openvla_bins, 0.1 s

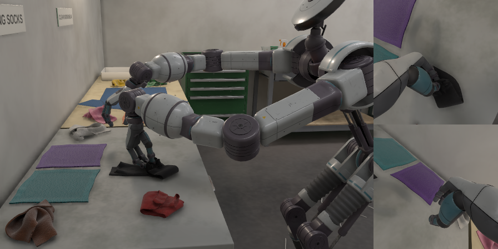R -318 -12 1631, -1 95 30, -97 7 -25, 46, tips 21 25 153, 30 91 155, 6 91 155. L -143 145 1372, 55 83 -8, 66 -49 -56, 0, tips 22 -51 151, 30 -71 154, 6 -68 153. Base. Camera 1394, 1 -95 -30

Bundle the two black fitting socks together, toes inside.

128 128 128 128 128 128 98 128 128 128 128 128 128 128 128 128 127 129 129 128 128 128 0 128 131 130 129 126 130 128 127 129 128 128 128
